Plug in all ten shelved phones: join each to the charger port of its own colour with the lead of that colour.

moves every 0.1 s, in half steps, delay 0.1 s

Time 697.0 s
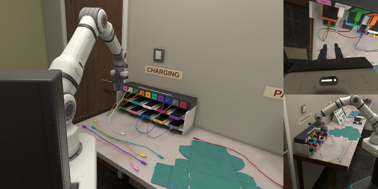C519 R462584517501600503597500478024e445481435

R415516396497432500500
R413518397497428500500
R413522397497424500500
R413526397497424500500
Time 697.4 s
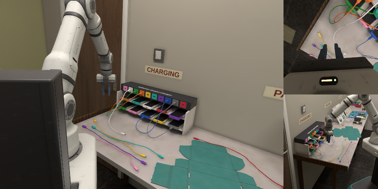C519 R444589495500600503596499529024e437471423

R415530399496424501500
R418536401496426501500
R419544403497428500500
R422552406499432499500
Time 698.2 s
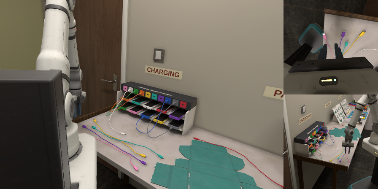C519 R413612458500600500532500595024e421470420

R480578475499478501500
R491556489501492501500
R499528496
R499510499500500500500
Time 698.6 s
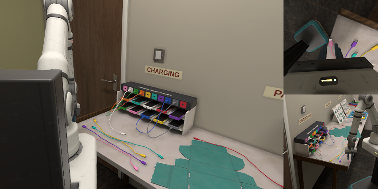C519 R410625454500600500522500598024e416477430

hold
R501498501
R503500500500500500497
R507506499
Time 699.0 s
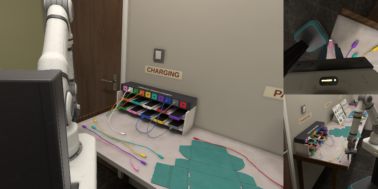C519 R410625455500600500522500598024e416477430

R511516500
R510528501
R506534500
R501530499
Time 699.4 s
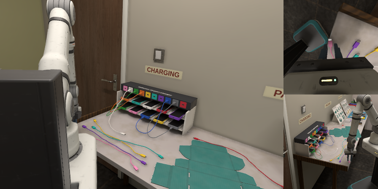C519 R412630455500600500522500598021e416481435

R500522500
R500516500
R500510500
hold
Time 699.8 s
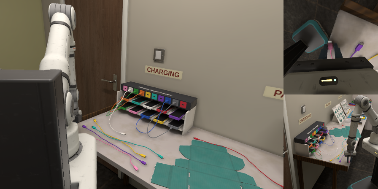C519 R412634455500600500522500598021e416484438

hold
hold
R500502500500500500479
hold
hold
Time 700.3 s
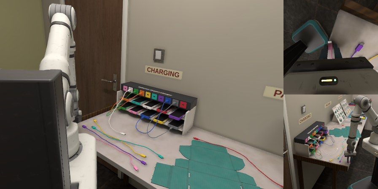C519 R412634455500600500522500598014e416484438

hold
hold
hold
R500484500
R501462501500502500500
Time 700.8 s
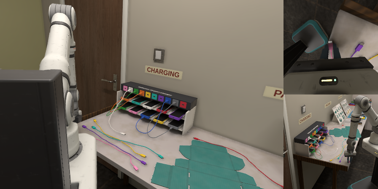C519 R412633455500600500522500598014e416484437

R507432510500512500500
R513410518500524500500
R520396534500536500500
R526392545500544500500
